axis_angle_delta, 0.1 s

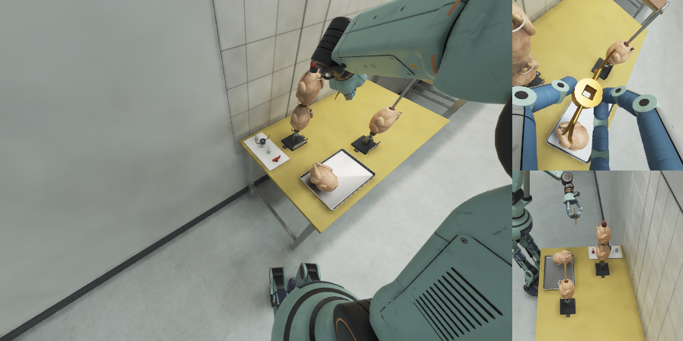R 567 -91 458, 55 -57 -61, -72 -69 0, 19, tips 0 -34 146, 7 7 146, -4 7 144. Base. Head 0 56. Camera 45 210 754, 56 0 -83, 0 -100 0

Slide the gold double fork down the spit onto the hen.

position: 0.0 0.0 0.0; gripper: 0.4; thumb: 0.0 2.3 -0.9; index: -1.1 -0.9 -0.7; middle: 1.3 -1.5 -1.2
base: -0.9 -3.0 -0.1
